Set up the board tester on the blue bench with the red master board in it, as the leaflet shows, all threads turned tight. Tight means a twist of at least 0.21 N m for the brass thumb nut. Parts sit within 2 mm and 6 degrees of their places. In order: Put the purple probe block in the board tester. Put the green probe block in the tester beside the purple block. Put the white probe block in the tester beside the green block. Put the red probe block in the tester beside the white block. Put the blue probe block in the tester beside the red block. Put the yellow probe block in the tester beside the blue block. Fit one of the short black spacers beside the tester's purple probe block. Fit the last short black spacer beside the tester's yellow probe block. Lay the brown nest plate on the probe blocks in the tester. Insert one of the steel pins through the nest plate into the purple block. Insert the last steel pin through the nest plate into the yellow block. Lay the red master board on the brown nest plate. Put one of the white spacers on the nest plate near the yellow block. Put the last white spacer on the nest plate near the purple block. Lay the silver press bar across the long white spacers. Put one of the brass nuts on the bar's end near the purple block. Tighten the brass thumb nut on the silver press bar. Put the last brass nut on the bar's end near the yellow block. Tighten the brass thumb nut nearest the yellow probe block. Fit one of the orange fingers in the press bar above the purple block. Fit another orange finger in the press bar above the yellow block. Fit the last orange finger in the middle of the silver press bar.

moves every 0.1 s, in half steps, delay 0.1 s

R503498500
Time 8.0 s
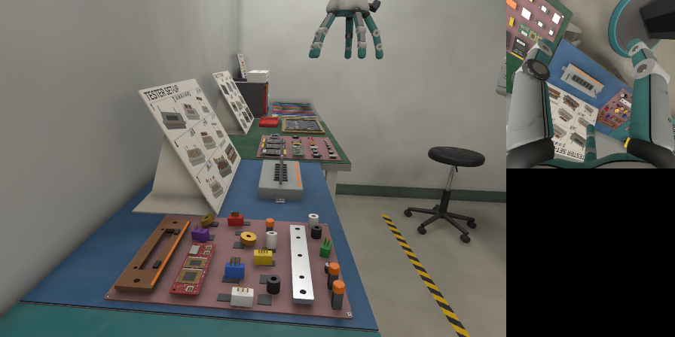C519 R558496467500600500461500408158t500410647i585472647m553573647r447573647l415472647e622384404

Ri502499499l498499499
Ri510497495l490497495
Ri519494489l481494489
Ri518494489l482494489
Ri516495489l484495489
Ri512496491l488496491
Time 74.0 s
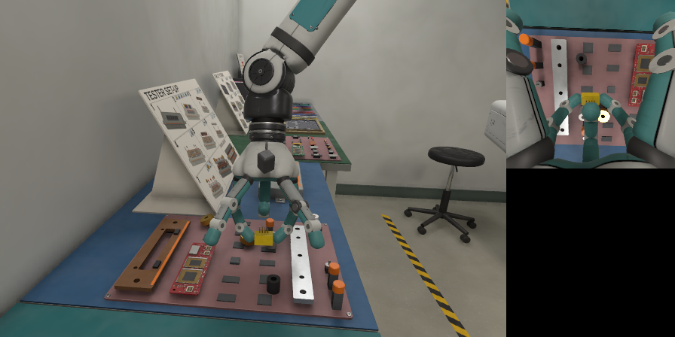C519 R506565363498595469445525580092t500381627i610464630m513518646r513483593l479492646e575431384

R517446594500502500500
R521460613
R522466619
R522470622501502498500
R523470620
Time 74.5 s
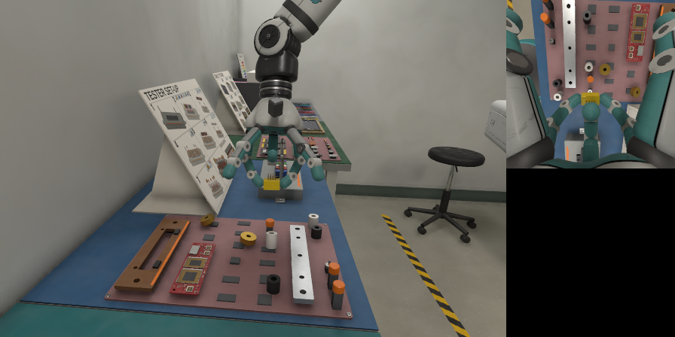C519 R511552393497595469446525580092t500381627i610464630m513518646r513483593l479492646e586423397

R522470622
R522470622500502500500
R522470622
R522472619501502498500
R521490613
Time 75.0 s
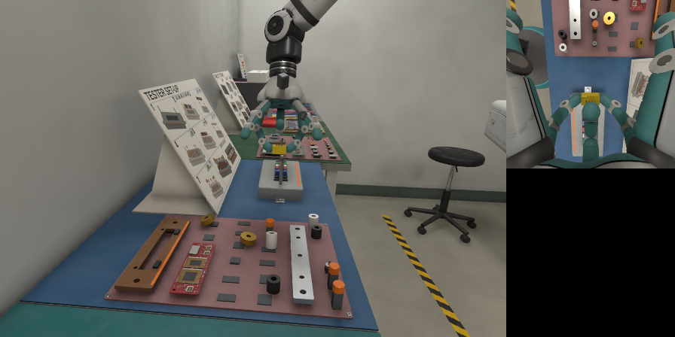C519 R516545423497595469447525581092t500381627i610464630m513518646r513483593l479492646e590422407

R519514601
R512544571
R507564538
R504572514
R503570503
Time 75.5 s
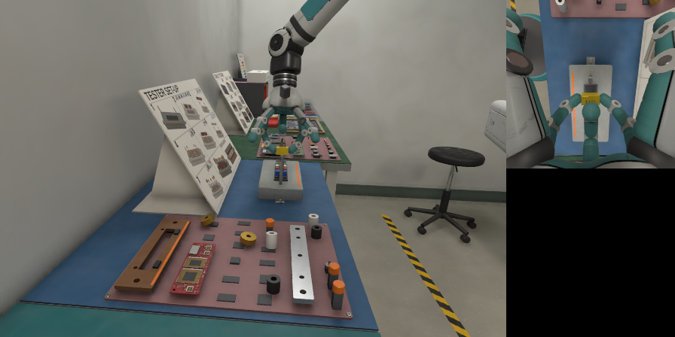C519 R519554442498595469448525581092t500381627i610464630m513518646r513483593l479492646e588429419

R503558500
R501542498
R501520498
hold
R503498500
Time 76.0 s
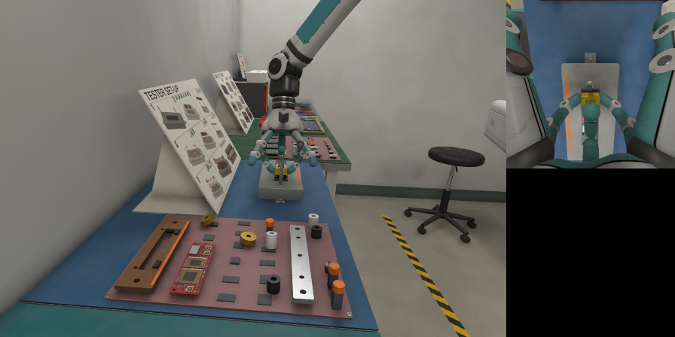C519 R519566442498595469448525581092t500381627i610464630m513518646r513483593l479492646e583435422

hold
R503500500
R503504500503500503500
R503506500506500505500
R503506500
R503504500
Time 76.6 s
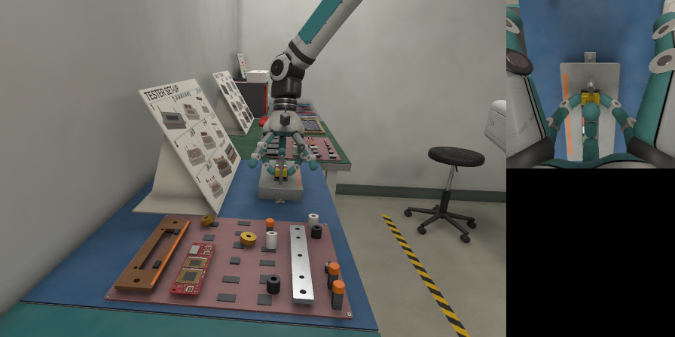C519 R519567442496596472447522582092t500381627i610464630m513518646r513483593l479492646e583435422

R502504501
hold
R503500500
R503500500
R501502498
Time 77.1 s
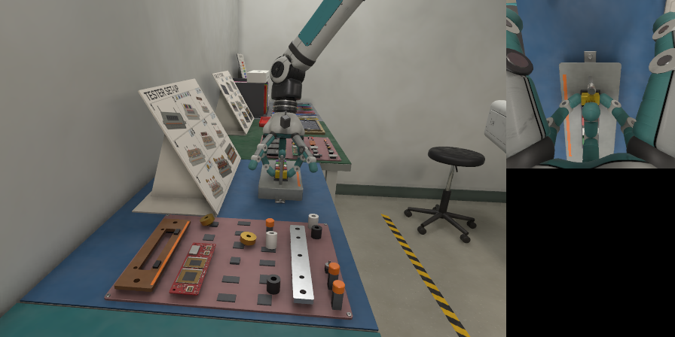C519 R520568442496596472447522582092t500381627i610464630m513518646r513483593l479492646e583435422

hold
R503502500
R502502501
hold
hold
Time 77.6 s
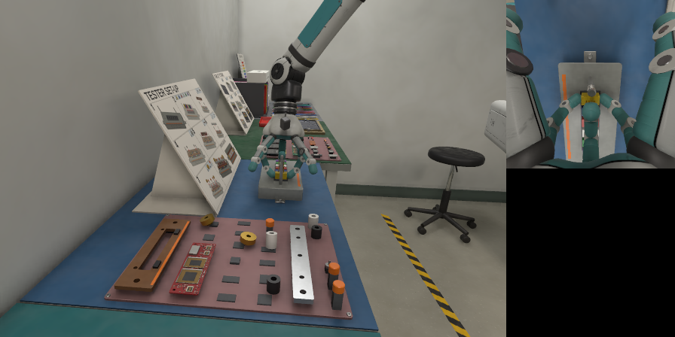C519 R519569442496596472447522582092t500381627i610464630m513518646r513483593l479492646e582436422

R503498500
hold
Rm504505499l494498500
Rl494498499
Rl494498499
Rm503504501l496499500
Rm501502501l498500501
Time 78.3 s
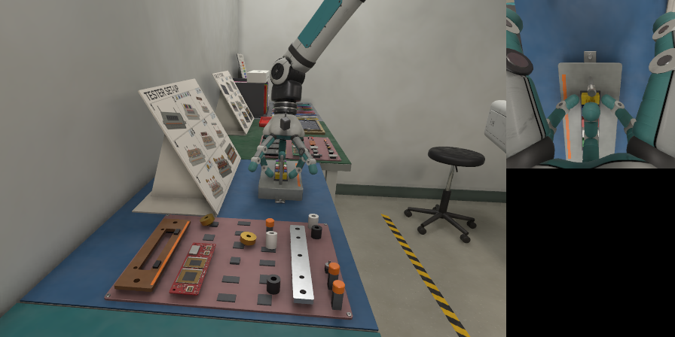C519 R519569442496596472447522582095t500381627i610464630m516522645r513483593l473490645e582436422

Rm500501501l500501501
Rl501501501
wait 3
R501488498t500532520i503499499m498497500r478530551l434479497
R501478498t500536520m497496500r474535554l414472483
R503472497t500532513m497496500
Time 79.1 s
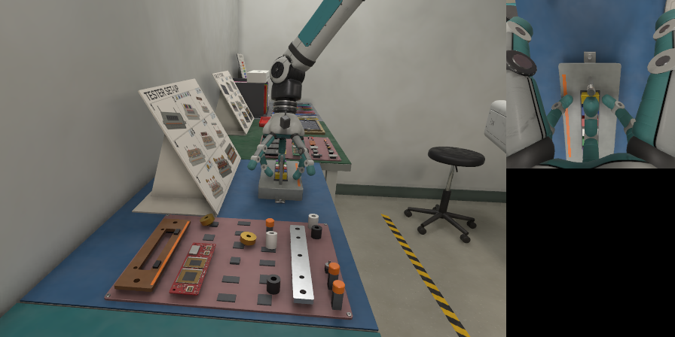C519 R519568442495596472447521582077t500398640i613463629m516522647r506492621l443480653e583435422

R501474493t500518503m498497500
R500472484502498501500t500512500
R499468473t500511500
R499464465503500500500t500511500
R500468460t500511500
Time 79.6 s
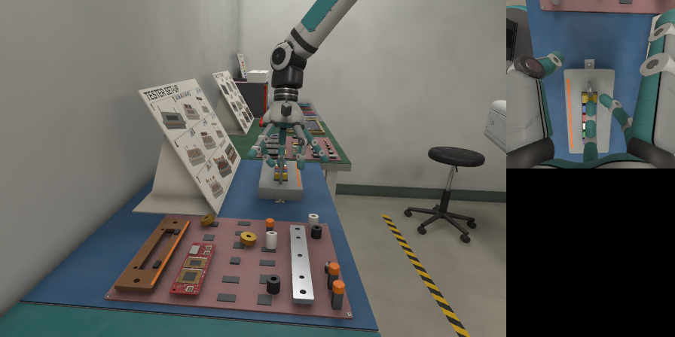C519 R519560438495596473447520582061t500429646i612463630m514519647r487518646l388463629e586430418

R496478452503500500500t500511500
R496492444504498498500t500511500
R495500435504498498500t500511500
R496504428504498498500t500511500r506492497
R499506428504500498500t500511500r502487496
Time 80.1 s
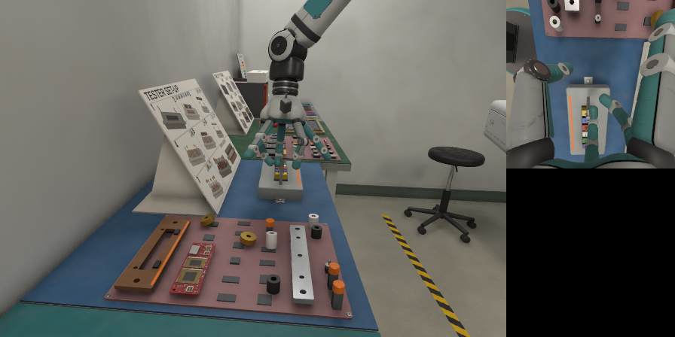C519 R517557422496598478446516582055t500448647i612463630m514519647r487528649l388463629e587424408

R501506432504500498500t500511500
R497506436504500501500t500511500
R495506438504498501500t500511500
R495504438506498500500t500511500
R494504437t500511500
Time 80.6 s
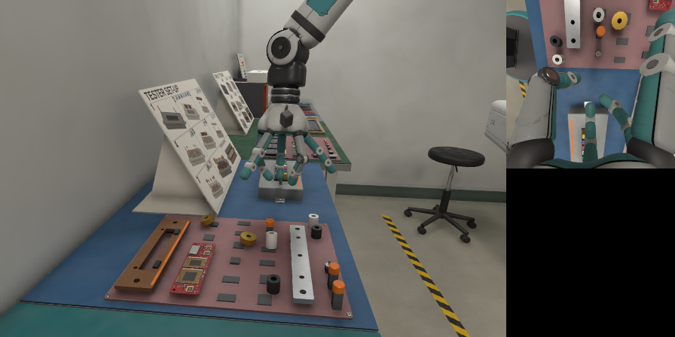C519 R516559406497598483445513583040t500464647i612463630m514519647r485520647l388463629e586423400

R494504437506500500500t500511500
R497506436506498500500t500502499m498497499r502497499
R497506436506498500500t500507496i498501501m494492496r507491496l504501503
R495506438t500503500i501500499m500500501r502498500l499500500
R495504438506500500500t500503499i501500499m499499499r501500499l500501500
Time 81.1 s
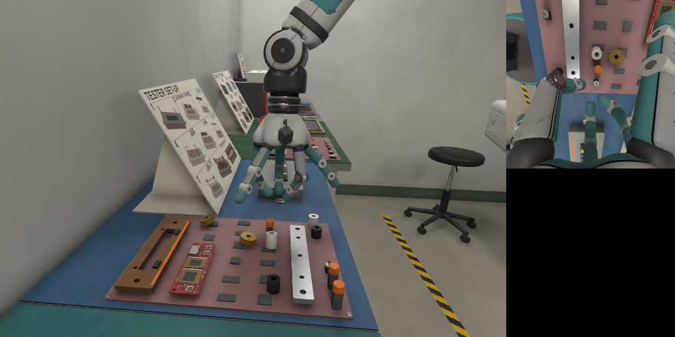C519 R514561389498599488445509583025t500476644i610464632m510514645r488515645l389464631e584423391

R495504438506498500500t500508497i500500499m497496497r503496498l503501503
R495504435506498500500t500499501i503499497m502503501r499502501l499500499
R495506438t500499501i503499497m501501501r500501501l499499499
R495506438504498501500t500503499i501499499m499498499r502498499l503501503
R495504438506498500500t500499501i504499496m502503501r498502501l499499499
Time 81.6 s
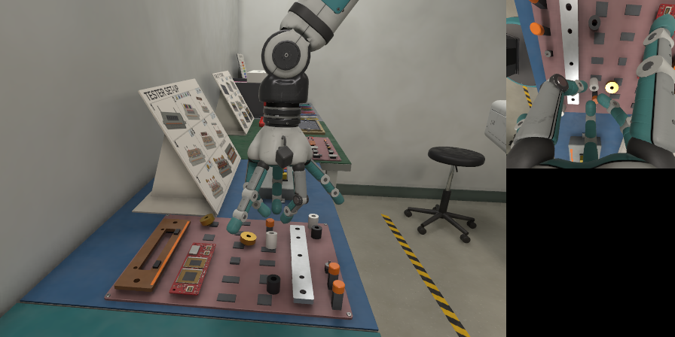C519 R512563371499600493444505583024t500479645i609465633m511516645r489516645l388464630e582425382

R497504436506498500500t500498502i504499496
R497506439506500500500m503504502
R497510445
R498512451503498500500
R498514453503498500500
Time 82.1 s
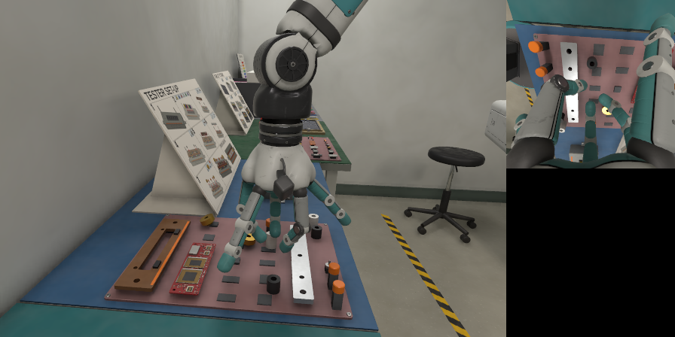C519 R511565355500600498443501582029t500478647i609465632m513518646r487518646l388463629e580428373

R498514456
R499516470
R500516484500500500500
R501516493
R501512493
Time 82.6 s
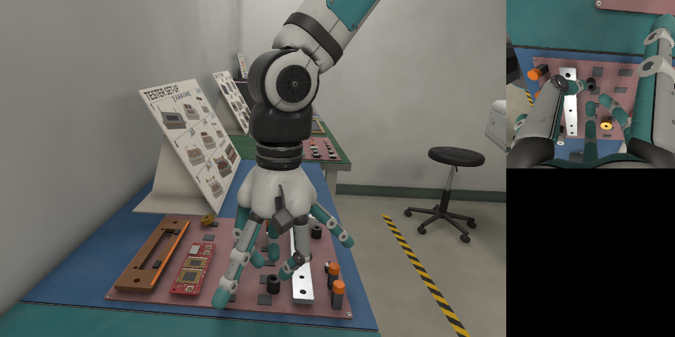C519 R510570347500600500442500582029t500478647i609465632m513518646r487518646l388463629e577432367

R501508496
hold
hold
hold
R504506501
R504518501
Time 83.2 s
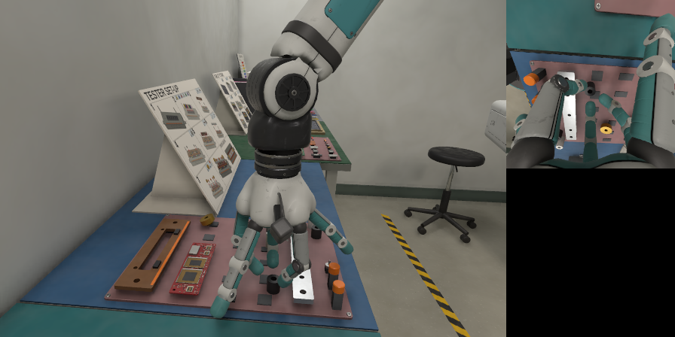C519 R509572346500600500442500582029t500478647i609465632m513518646r487518646l388463629e576434366

R502522501
R500518500
hold
R504500501
hold
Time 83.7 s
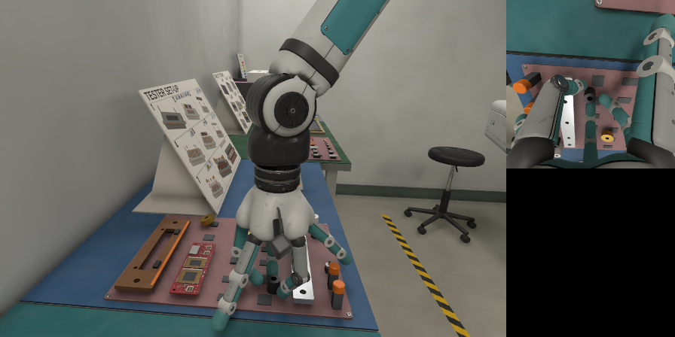C519 R510576346500600500442501582029t500478647i609465632m513518646r487518646l388463629e574437366

hold
Rt500504501i502499498m498497500r502497500
hold
Rt500505500
Rt500506499m498497500r502497500
Rt500504499m498497500r502497500
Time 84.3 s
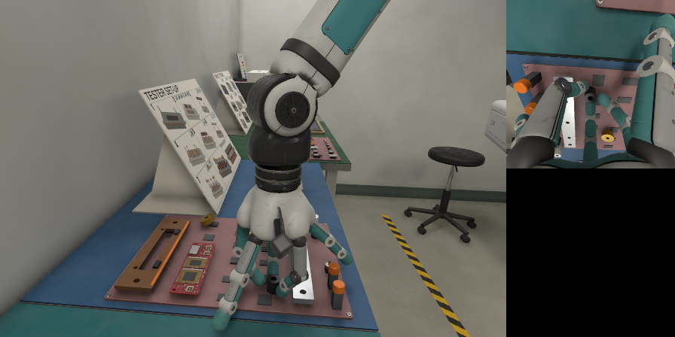C519 R510576346500600500442501582022t500482647i609465633m511516646r489515646l388463629e574437366

Rm498497500r502497500
Rt500503499m498497500r502497500
Rt500504499r502498500
Rt500506498m498497500r503498500
Rt500507497m497497499
Rm496496498r503497499
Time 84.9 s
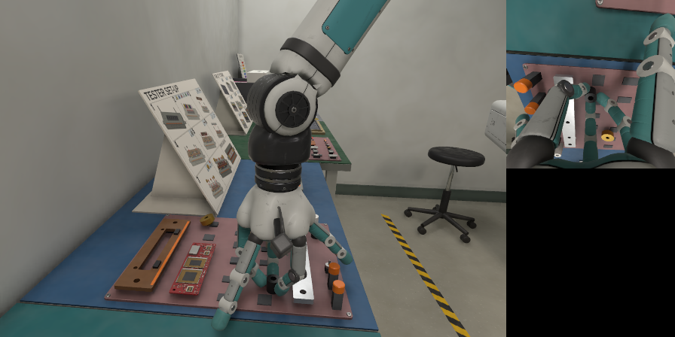C519 R510576346500600500442500582017t500485648i609465633m510514648r490514648l388463629e574436366

Rt500507496m495495497r503495498
R502496501
R502480501
R503458503
R504434514
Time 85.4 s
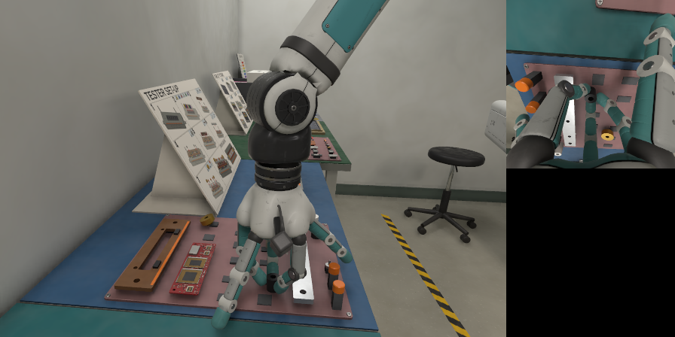C519 R509573346500600500442501582016t500486647i609464633m509514648r490514649l388463629e576434366

R504422530
R507432562501496498500
R513452595501492498500
R513470617500492500500
R513478622500492500500
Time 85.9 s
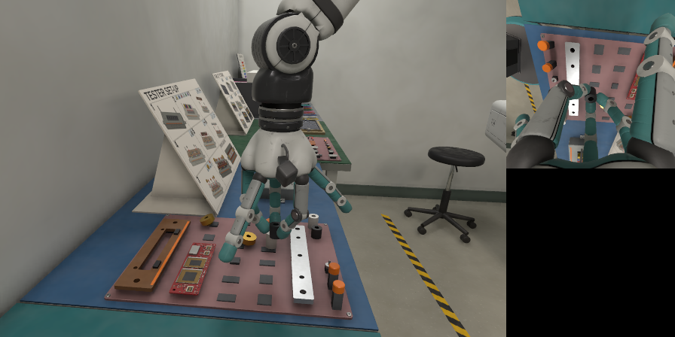C519 R511558359500600500440500580016t500486647i609464632m509514648r490514649l388463629e583425374

R515480624500490500500
R515480624502490501500
R515480624503490500500
R515480624501490498500
R514480625500490500500
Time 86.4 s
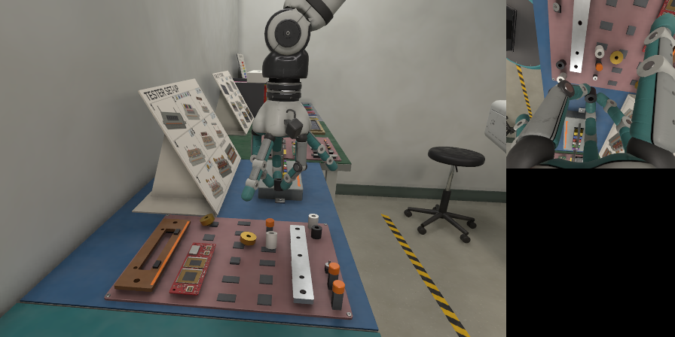C519 R515553395500600500432500574016t500486647i609464632m509514648r490514649l388463629e589420391

R514480625502492501500
R515480624503492500500
R515480624503490500500
R515480624500490500500
R514480625500490500500
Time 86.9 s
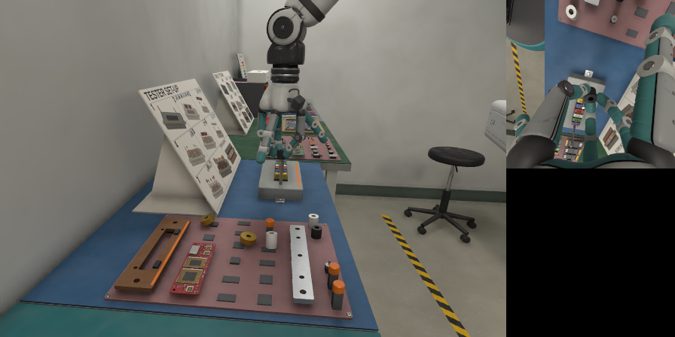C519 R518548426500600500427500568016t500486647i610464632m509514648r490514649l388463629e592419402

R515482624503490500500
R515482624503490500500
R515480624502492501500
R516482622500492500500
R514492612501492498500
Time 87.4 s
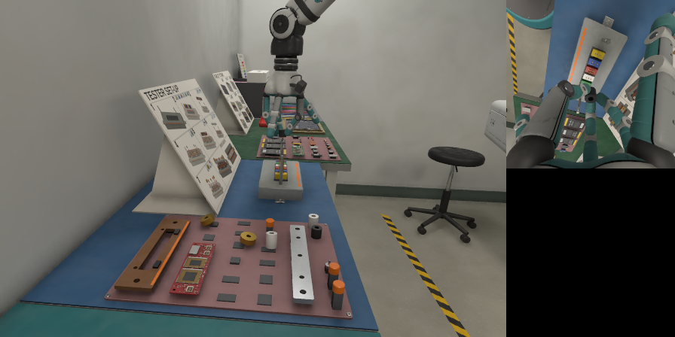C519 R521543459500600499421500561016t500486647i610464632m509514648r490514649l388463629e593423415

R511504597503494500500
R509516563502496501500
R505524531
R502516510
R502504501
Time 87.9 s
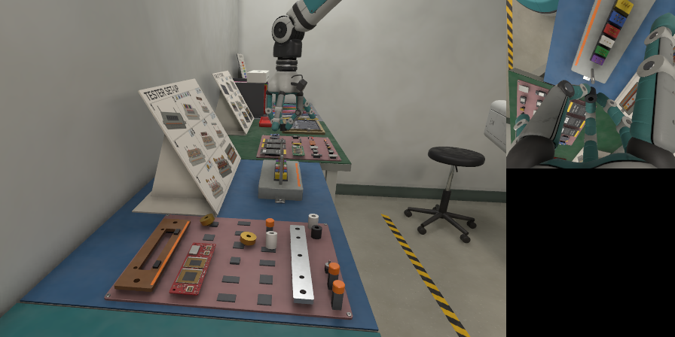C519 R523546481500600499418500557016t500486647i610464632m509514648r490514649l388463629e591430426

hold
hold
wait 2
R501498498
R500498497
hold
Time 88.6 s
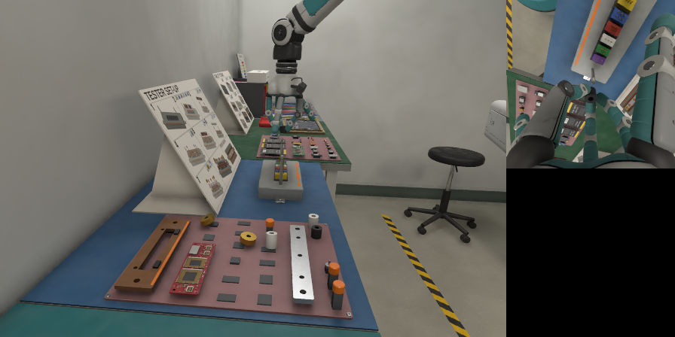C519 R523547481500600500418500557016t500486647i610464632m509514648r490514649l388463629e591430426

hold
hold
R502502494505500504500
R502506489508500507500
R502506486509500508500
R502506489509500508500
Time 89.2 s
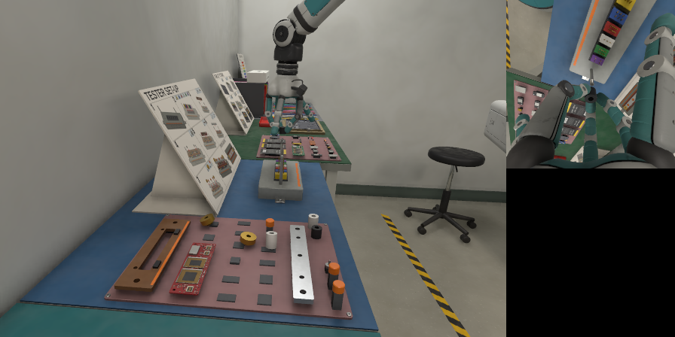C519 R523547480497600503418496557016t500486647i610464632m509514648r490514649l388463629e591429425

R501506493506500505500
R501506498
R502506501
R502506501
hold
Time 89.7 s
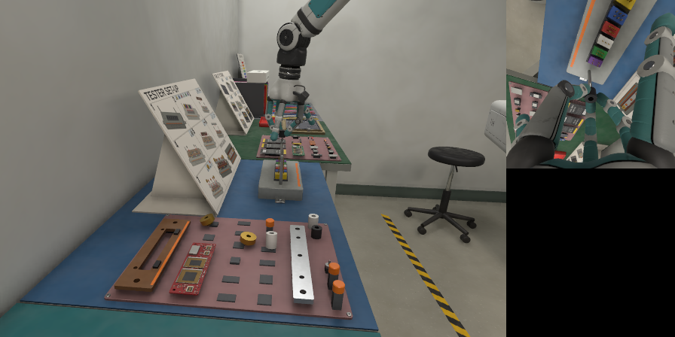C519 R523550479494600507418491557016t500486647i610464632m509514648r490514649l388463629e592428423

R503500500
R503500500
R501502498
R501504498
R503506500
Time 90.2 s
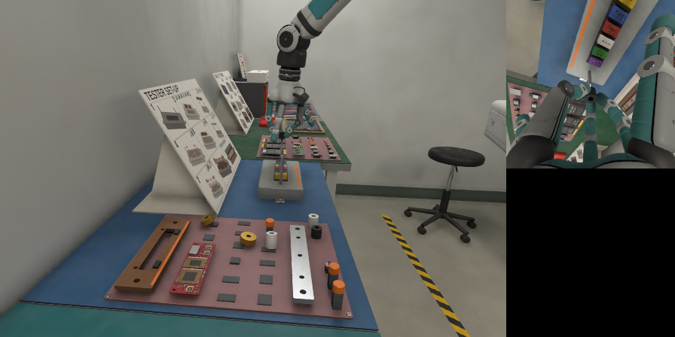C519 R523551479494600507418491557016t500486647i610464632m509514648r490514649l388463629e592428424

R503508500
R503514500
R501524498
R501534498
R503542500
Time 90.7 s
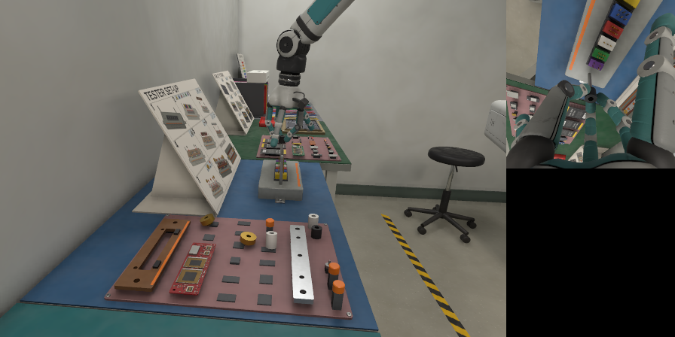C519 R523556478494600507418491557016t500486647i610464632m509514648r490514649l388463629e590431425

R503544500
R502544501
R500538500
R501528498
R501516498
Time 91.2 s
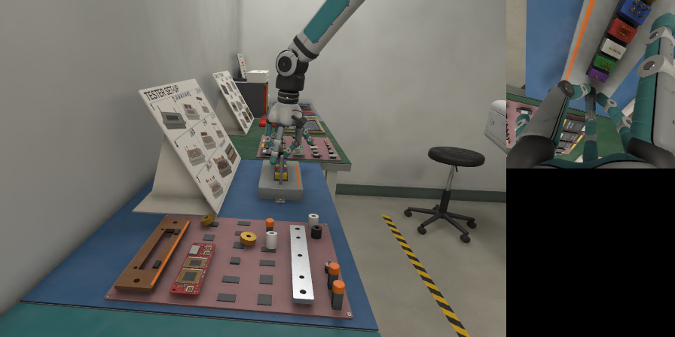C519 R523566479494600507418491557016t500486647i610464632m509514648r490514649l388463629e586436428

R503510500
R503506500
hold
hold
hold
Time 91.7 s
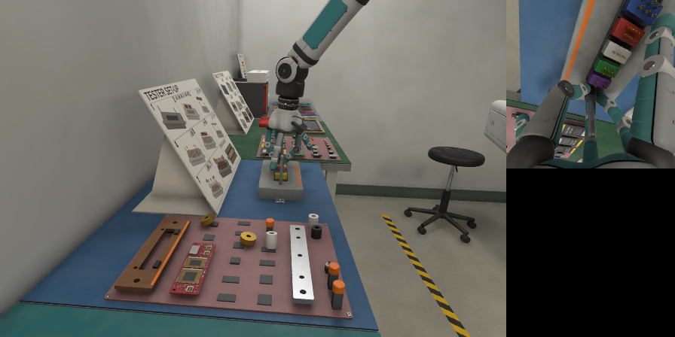C519 R523570479494600507418491557016t500486647i610464632m509514648r490514649l388463629e585437429

Rt500495499m502503500r498503500
hold
Rt500495499
Rt500494500m502503500
Rt500496501m503502500r499502500
Rr498502500
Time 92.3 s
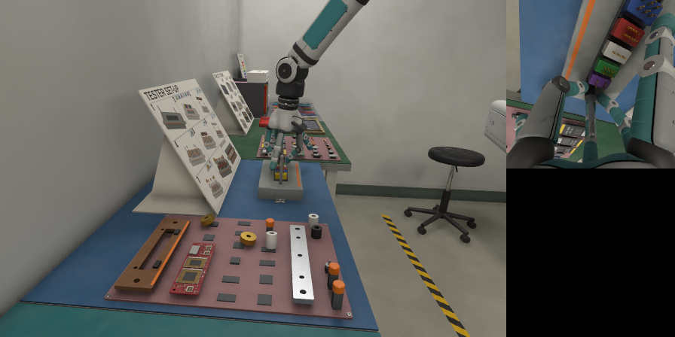C519 R523570479494600507418491557025t500480646i610464632m511517648r488517649l388463629e585437429

Rm502501500
Rm501500499r499501499
Rm500500499
hold
Rr501499499
hold
R500496500t500502500i503499497m499499500r501498499
R500478500i504499496
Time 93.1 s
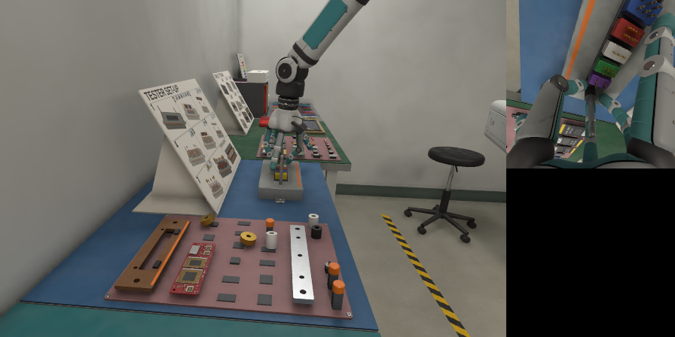C519 R523570479494600507418491557029t500477647i610464632m513518647r487518647l388463629e585437429

R503458500
R503434500
R503418500
R501410496
R503412487500496500500
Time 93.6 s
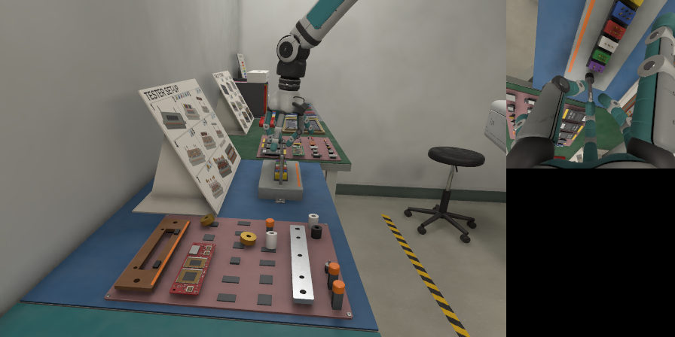C519 R523554479494600507418491557026t500479647i610464632m512517647r487517647l388463629e590430425

R506424460501476498500
R508442430501454496500
R510474406502430491500
R511502396502412491500
R513516393502404491500
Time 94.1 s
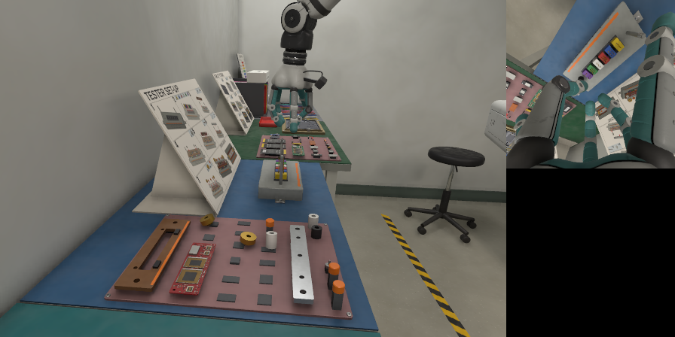C519 R525541459495600506401494510026t500479647i610464632m512517647r487517647l388463629e598418412

R513518393501402493500
R513518393501402493500
R512518394501402493500
R512518394498402493500
R512518394498404493500
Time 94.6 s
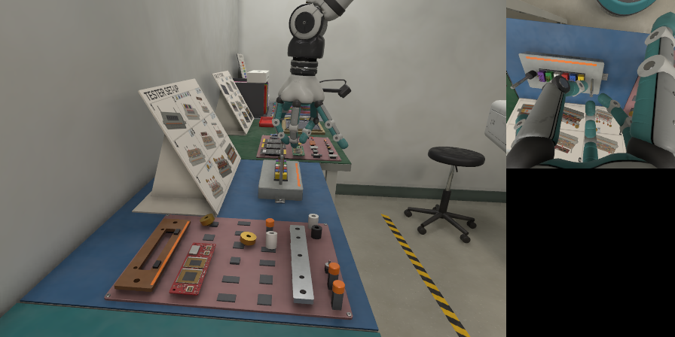C519 R527546432497600505426501433026t500479647i610464632m512517647r487517647l388463629e600415403

R513518393498404496500
R513520393498402496500
R513518395498402496500
R513520395498404496500
R512530400497404497500
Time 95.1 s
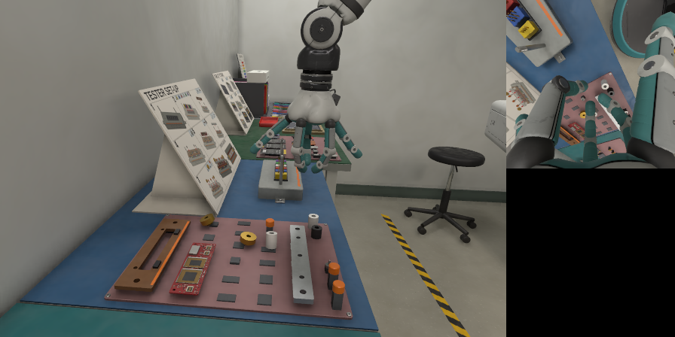C519 R530552400499600502517502401026t500479647i610464632m512517647r487517647l388463629e599413391

R512542410495412496500
R511558433496444499500
R507566458497478500500
R504558480
R504542493
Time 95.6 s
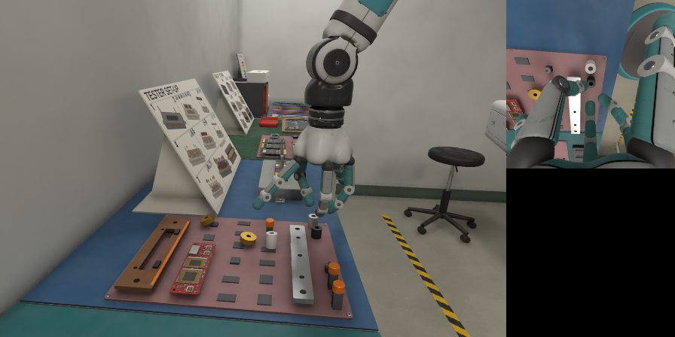C519 R532567384501600500558500418026t500479647i610464632m512517647r487517647l388463629e589420385

R503520500
hold
hold
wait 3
R503498503
hold
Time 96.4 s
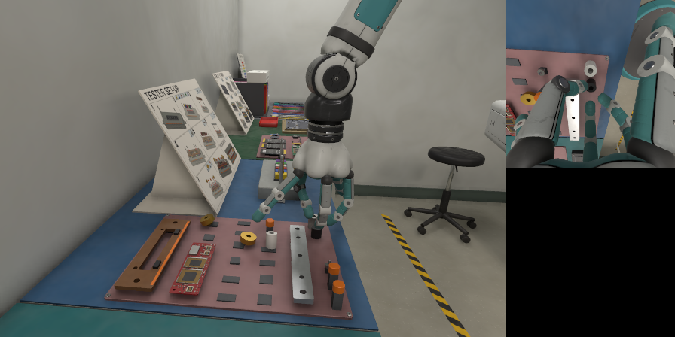C519 R532570384500600500557500418026t500479647i610464632m512517647r487517647l388463629e587421385

hold
hold
R504512501501496511500
R506524502503492518500
R506528502501494514500
R504524501
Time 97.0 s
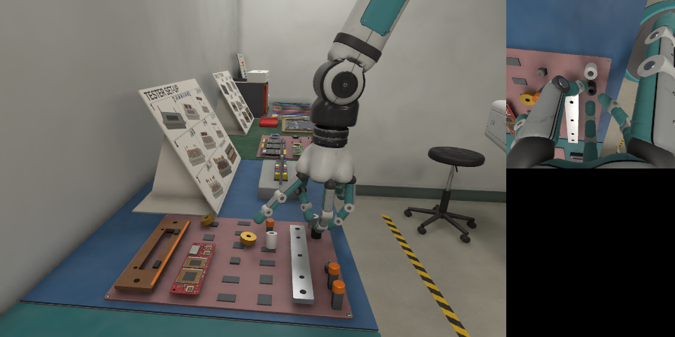C519 R533573384492600501560505420026t500479647i610464632m512517647r487517647l388463629e586422385

R503514503
hold
hold
R503498500
Rt500505500m498497500r502497500
hold
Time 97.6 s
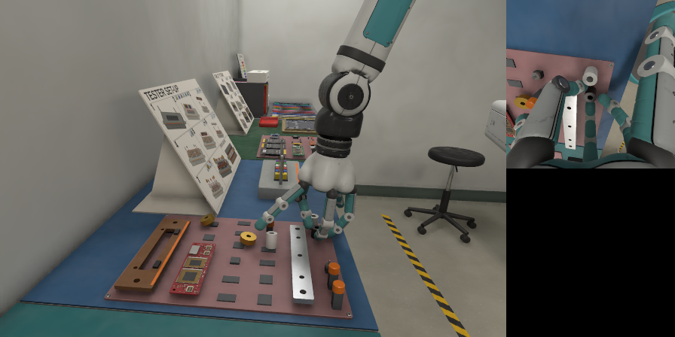C519 R533576384491600501560506420026t500479647i610464632m512517647r487517647l388463629e585423385

Rt500505500m498497500r502497500
Rt500503500m498497500r502497500
Rm498497500r502498500
Rt500504500m498497500r503498500
Rt500505499m498496499r503498500
